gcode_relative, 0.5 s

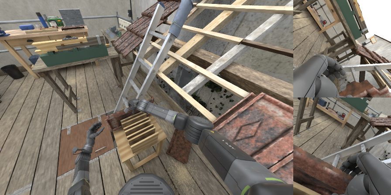R 606 120 715, 12 23 -97, 88 43 21, 50, tips 15 14 124, 21 79 125, 4 79 125, -13 80 122, -27 82 109. L 491 349 656, 71 -69 17, -70 -71 5, 47, tips 15 -16 124, 21 -77 126, 4 -78 125, -12 -78 122, -28 -80 109. Base. Head 0 40. Camera 121 2 1332, 71 0 -71, 0 -100 0

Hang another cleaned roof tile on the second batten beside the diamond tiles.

T1 G91 G1 X-0.2 Y0.1 Z-31.5 A0.0 B0.0 C0.0 S49.9
T2 G91 G1 X0.0 Y0.0 Z0.0 A0.0 B0.0 C0.0 S47.1
